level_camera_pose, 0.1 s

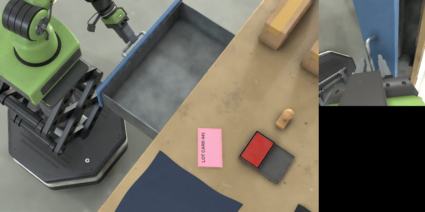R -66 1479 878, 57 71 -43, 56 -71 -43, 36. Camera 2208, 3 92 38, 100 -3 0
R483870469557571457556429457036

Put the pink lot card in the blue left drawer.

R482858470557568453546427449036
